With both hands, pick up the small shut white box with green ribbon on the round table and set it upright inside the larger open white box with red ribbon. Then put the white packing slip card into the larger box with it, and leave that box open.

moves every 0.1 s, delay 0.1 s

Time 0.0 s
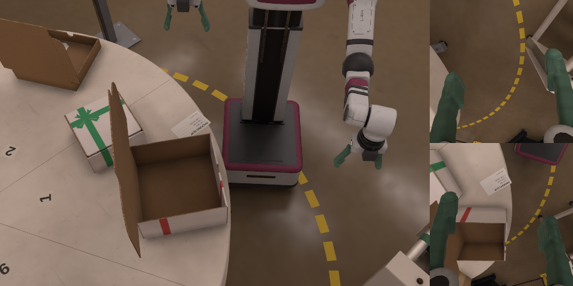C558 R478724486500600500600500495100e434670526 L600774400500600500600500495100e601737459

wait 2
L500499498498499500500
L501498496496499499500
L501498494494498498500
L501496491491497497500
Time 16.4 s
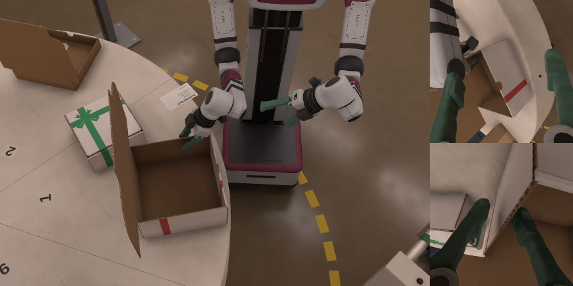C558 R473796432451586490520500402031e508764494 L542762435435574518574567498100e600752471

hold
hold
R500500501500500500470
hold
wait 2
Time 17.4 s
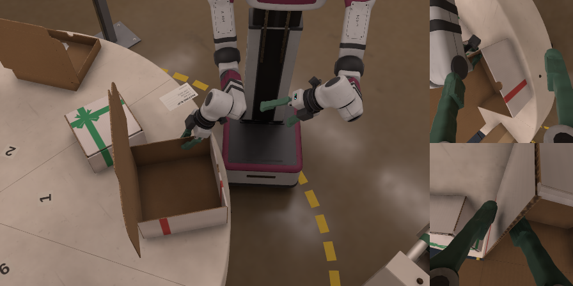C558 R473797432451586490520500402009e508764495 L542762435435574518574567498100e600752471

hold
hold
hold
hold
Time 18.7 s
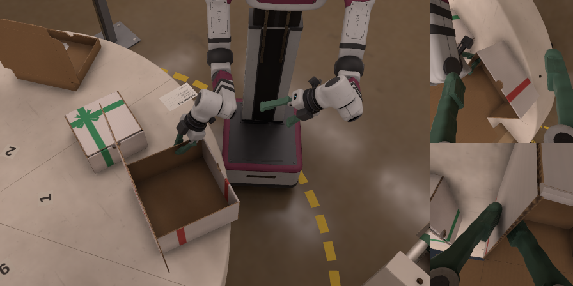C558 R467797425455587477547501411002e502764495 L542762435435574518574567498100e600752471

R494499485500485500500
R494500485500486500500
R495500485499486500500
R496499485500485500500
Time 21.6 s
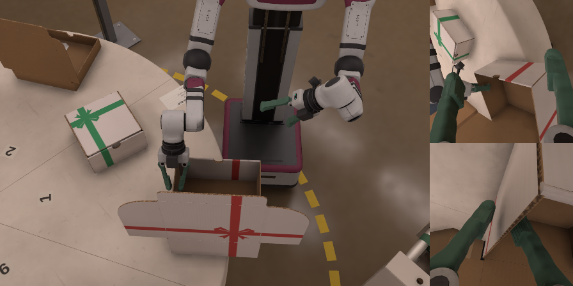C558 R468797393498586450600500495018e484752480 L542762435435574518574567498100e600752471

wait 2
R499490502
R497480504
R495474506501499500500
R492473507501498500512
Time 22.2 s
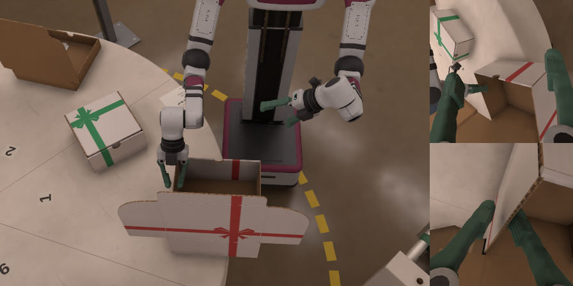C558 R467792393498586449600500495018e483753480 L542762435435573518574567498100e600752471

R484477510501497499500
R476483515501494499528
R467489519500492499500
R461495523501491499540
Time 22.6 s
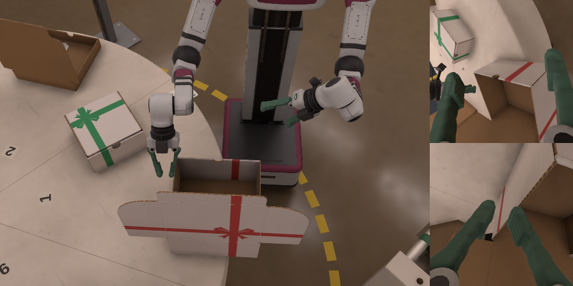C558 R460782398501587450600500501018e474751483 L542762435435573518574567498100e600752471

R460500525501490499540
R460504527501490499540
R460506529500491499540
R461506530500491499540
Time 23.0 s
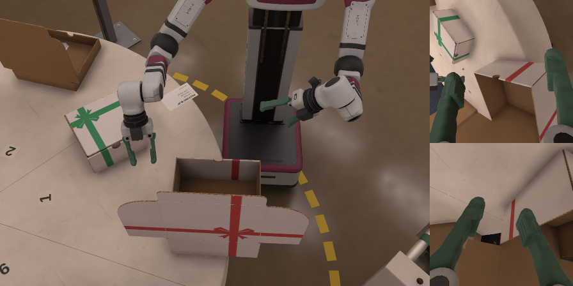C558 R443782408509587452599499515047e457746493 L542762435435573518574567498100e600752471

R463505531500491500538
R463504532500492500535
R464504533500492500500
R465503534500492500500
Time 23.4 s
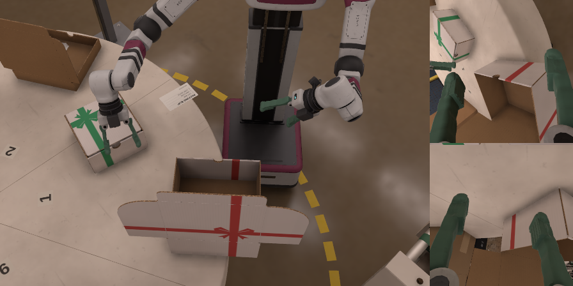C558 R426785422516587454596498528083e444739503 L542762435435573518574567498100e600752471

R466502536500492501500
R468502536499493501500
R469502538499493501500
R472501536499493501500
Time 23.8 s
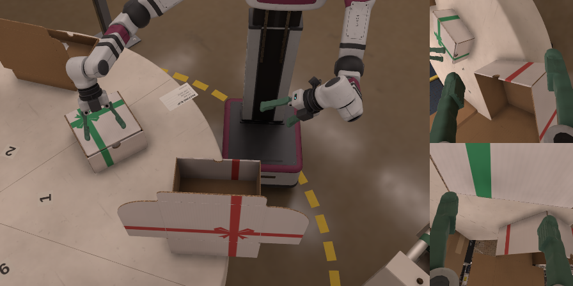C558 R411786437520587455592499540100e437731511 L542762435435573518574567498100e600752471

R483500522
R495500507
hold
hold
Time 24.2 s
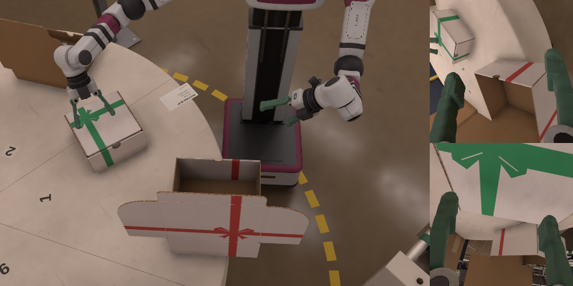C558 R402786447523586455589500545100e435727514 L542762435435574518574567498100e600752471

R501500500
hold
R500505501
R500513500
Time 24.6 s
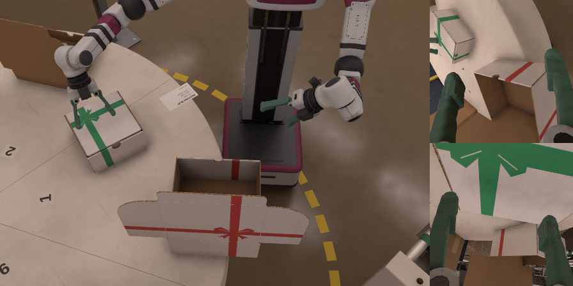C558 R403786447523587455589500545100e435727514 L542762435435574518574567498100e600752471

R500516499
R500514500
R500510500
R500509500
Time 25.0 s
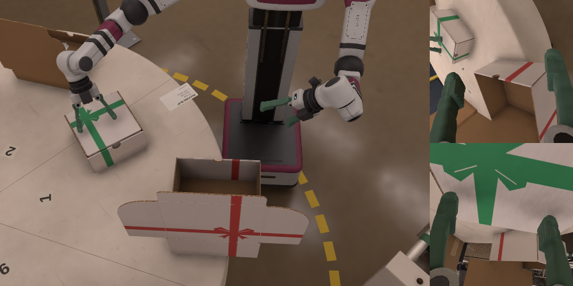C558 R403792447523587455589500545100e437730511 L542762435435574518574567498100e600752471

R500506500
hold
hold
R509503499500502500500
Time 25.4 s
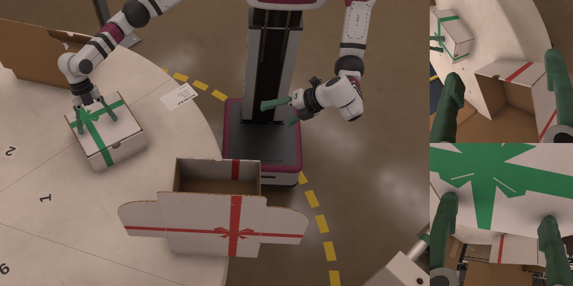C558 R403794447522587455589500545100e437730509 L542762435435573518574567498100e600752471

R519503497500504500500
R528503496500506500500
R533503495500507500500
R536504494500507499500
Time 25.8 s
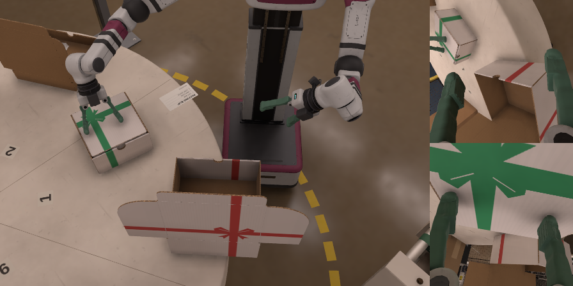C558 R409794446519587455592500540100e437733519 L542762435435574518574567498100e600752471

R537504493499507499500
R538504493499508499500
R538504494500508499500
R538504494500508500500
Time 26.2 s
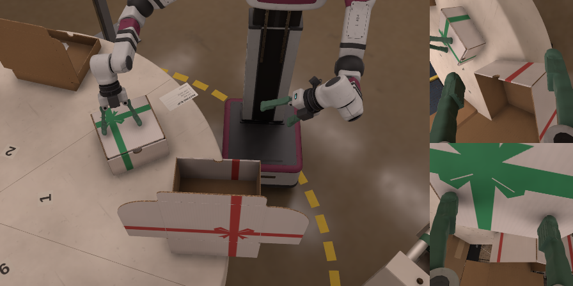C558 R424794444514587452596500530100e439738528 L542762435435573518574567498100e600752471

R538504495500508500500
R538504496500508499500
R538504497500508499500
R537504498500508500500
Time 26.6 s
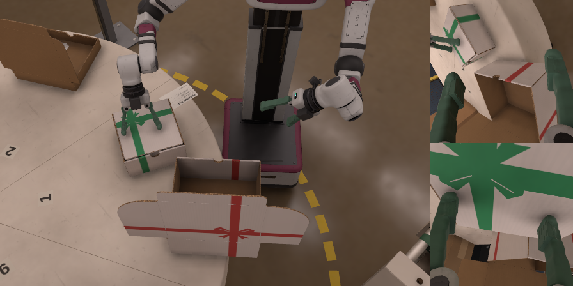C558 R441794442509587451598500518100e446748530 L542762435435574518574567498100e600752471

R537504499500509500500
R537503499501509499500
R538503499501508499500
R538503498500508500500
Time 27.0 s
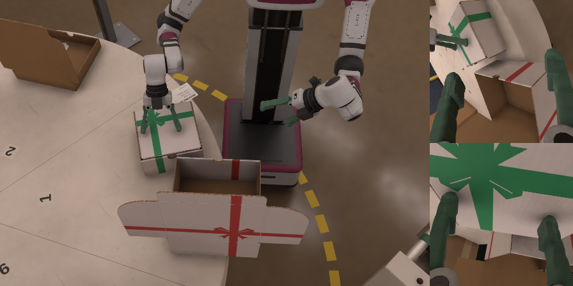C558 R456794442502586450600500505100e462761529 L542762435435574518575567498100e600752471

R537503497500508500500
R535503497501507499500
R532503496501506499500
R526503496501505500500
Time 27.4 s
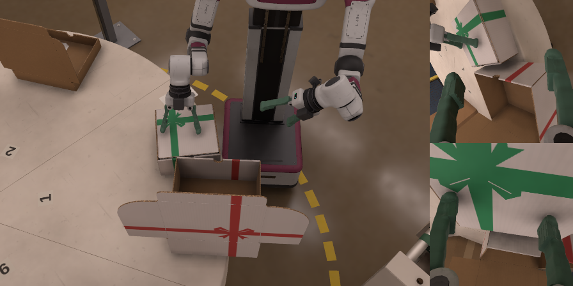C558 R472794441497586450600500494100e486770523 L542762435435574518574567498100e600752471

R522503497501504500500
R519503497500503499500
R516503497500503499500
R509503498
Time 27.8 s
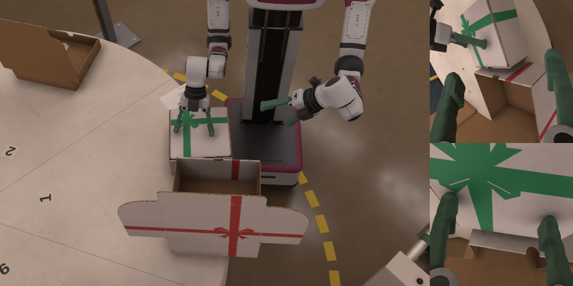C558 R482794440494586450599500488100e503771520 L542762435435574518574567498100e600752471

hold
R501503500
hold
R501503501501501500500
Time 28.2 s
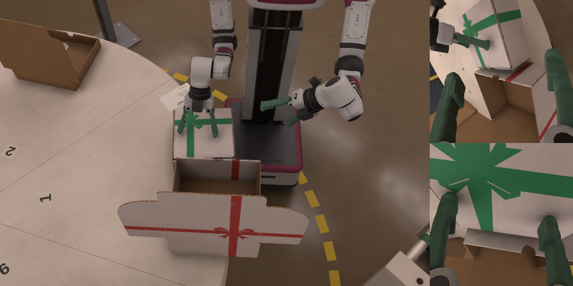C558 R484794439493586450599500486100e506771519 L542762435435574518574567498100e600752471

R501503502501505500500
R502503504500508500500
R501503504500506500500
R500504502
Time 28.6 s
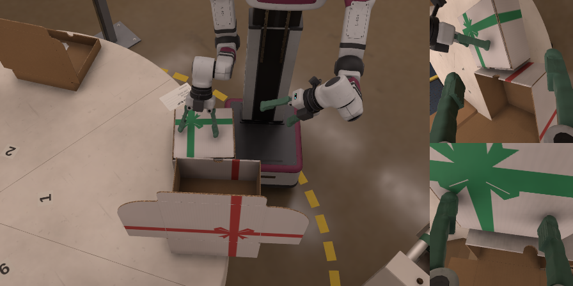C558 R484794440490586451598500480100e509771519 L542762435435574518574567498100e600752471

hold
hold
R499503501501504500500
R498503502501506500500
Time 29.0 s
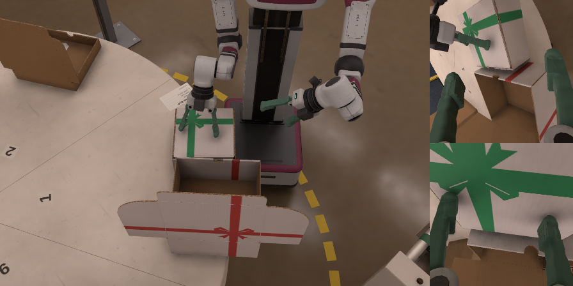C558 R485794440489586451598500479100e510771519 L542762435435574518574567498100e600752471

R498503502500505500500
hold
hold
R494498500501500499497 L494500501500500499486
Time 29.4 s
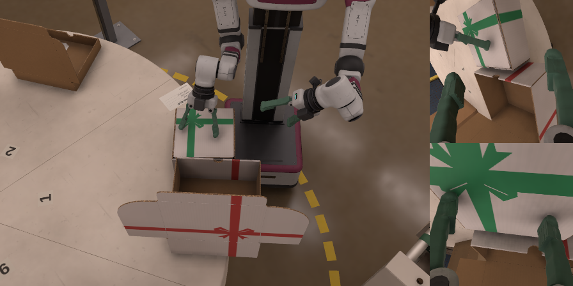C558 R484794441486586451596500473100e512771519 L542762435435573518574567498100e600752471

R487492499502498498490 L489499503501501498472
R477489498502495497500 L486498504502501498500
R467491498502492496500 L486498504502501499460
R461494498503490495460 L487499505502501499500
